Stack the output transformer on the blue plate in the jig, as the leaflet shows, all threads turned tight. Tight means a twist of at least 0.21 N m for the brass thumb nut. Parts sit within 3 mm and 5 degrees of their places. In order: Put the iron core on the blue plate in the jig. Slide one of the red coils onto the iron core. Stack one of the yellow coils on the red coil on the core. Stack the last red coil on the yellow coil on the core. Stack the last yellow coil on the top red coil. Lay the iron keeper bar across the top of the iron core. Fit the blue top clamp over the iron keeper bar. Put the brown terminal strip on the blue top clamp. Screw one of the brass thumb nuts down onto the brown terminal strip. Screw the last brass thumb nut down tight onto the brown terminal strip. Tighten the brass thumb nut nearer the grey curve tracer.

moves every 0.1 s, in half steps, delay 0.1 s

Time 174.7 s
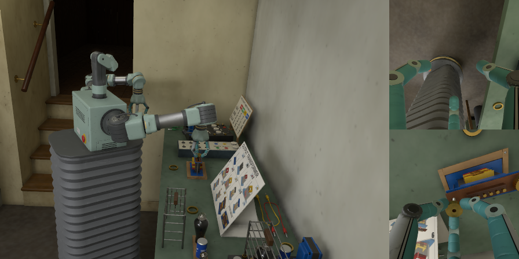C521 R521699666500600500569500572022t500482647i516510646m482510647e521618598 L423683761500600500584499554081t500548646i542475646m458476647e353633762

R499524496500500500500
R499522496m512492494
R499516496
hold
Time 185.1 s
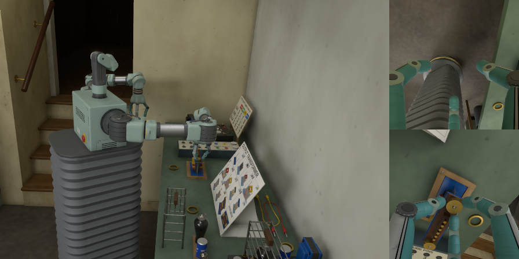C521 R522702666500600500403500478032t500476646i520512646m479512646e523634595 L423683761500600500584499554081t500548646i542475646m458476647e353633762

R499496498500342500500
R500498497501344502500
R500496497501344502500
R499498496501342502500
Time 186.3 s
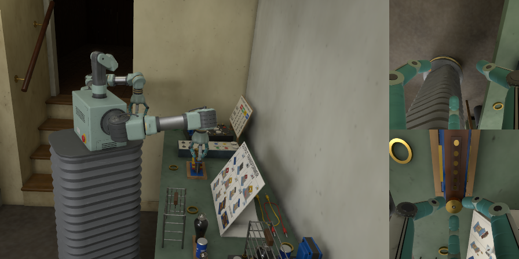C521 R522702666500600500597500477032t500476646i520512646m479512646e522622598 L423683761500600500584499554081t500548646i542475646m458476647e353633762

R497496497500342500500
R497498497500350500500t500504500i497499500m503498500
R499502498500392500500i497498500m504498500
R500508497500448500500t500504500i497498500m504498500
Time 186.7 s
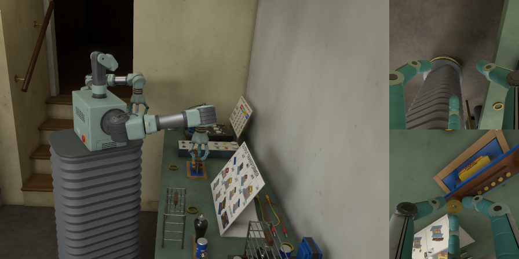C521 R522702666500600500580500560029t500478646i519511646m481511646e521619599 L423683761500600500584499554081t500548646i542475646m458476647e353633762

R500508497500530500500t500504500i497498500m504498500
R500504497500594500500t500504500i497498500m500501500
R499500496500636500500t500502499i497499499m503498498
R499500496500654500500t500505497i493498497m507494496
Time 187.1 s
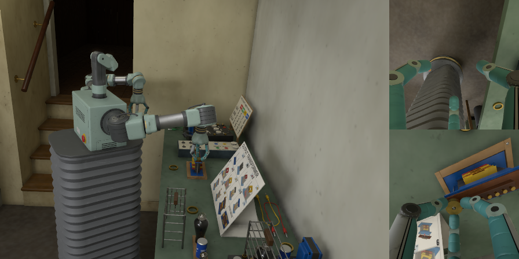C521 R522703666500600500588500548024t500480647i518508646m483511647e521620599 L423683761500600500584499554081t500548646i542475646m458476647e353633763

R500500497500658500500t500508496i489496495m511491494
R500500497500658500500
R499498496500658500500m510493495
R499498496502658499500
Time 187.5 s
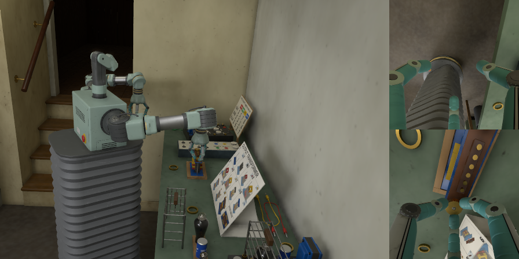C521 R522703666500600499593500462022t500481646i517509646m483510646e522624598 L423683761500600500584499554081t500548646i542475646m458476647e353633763

R499498496502658499500e505534493
R499500496500658500500
R499498496500658500500
R500498497500658500500
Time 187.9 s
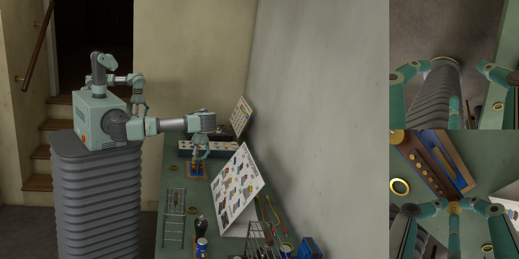C521 R522703666500600500528500404022t500481646i517509646m484510646e523628596 L423683761500600500584499554081t500548646i542475646m458476647e353633763

R499498498500658500500
R499498498500658500500
R499500496500658500500
R499498496500658500500
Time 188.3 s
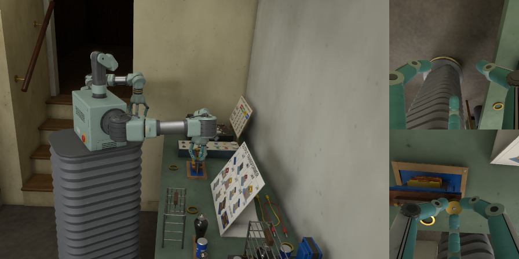C521 R522703666499600500442500418022t500481646i517509646m484510646e523633595 L423683761500600500584499554081t500548646i542475646m458476647e353633763

R500498497500656500500
R500498497500656500500
R500500497500658500500
R500498497499658498500i489497495m509492495
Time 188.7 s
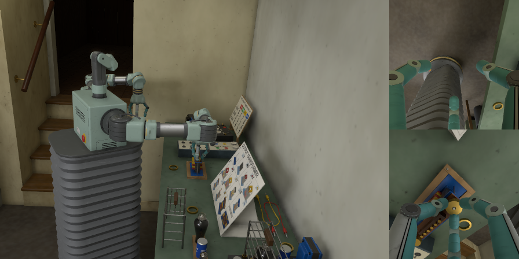C521 R522703666500600500402500482022t500481646i517509646m484510646e523637595 L423683761500600500584499554081t500548646i542475646m458476647e353633762

R499498496499658498500
R500498497500658500500
R500500497500658500500
R500498497500650500500t500506498i493497497m507495497
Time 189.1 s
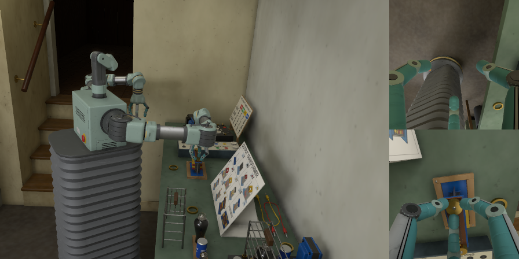C521 R522703666500600500433500574022t500481646i516510646m483509646e523644595 L423683761500600500584499554081t500548646i542475646m458476647e353633763

R500496497500608500500t500502499i497499499m503498499
Rt500499500i501500500m499500500
R500494497t500498500i501501500m498501500
R497492497500504500500t500497500i501502500m497501500
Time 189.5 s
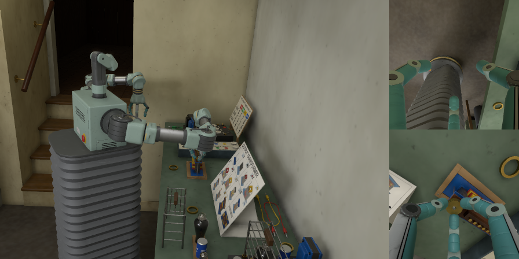C521 R522703666500600500484500599025t500480646i518510646m482510646e522647595 L423683761500600500584499554081t500548646i542475646m458476647e353633763

R497492497
hold
Ri501500500
Rt500499500i502500500m499501500
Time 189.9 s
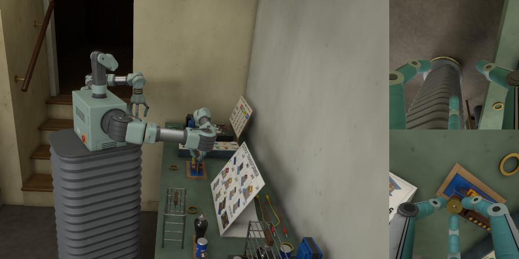C521 R522702666500600500485500599029t500477646i519512646m480511646e522646595 L423683761500600500584499554081t500548646i542475646m458476647e353633763

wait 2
R500498497500450500500
R500498497500400500500
R500496497500360500500
R500496497502348499500
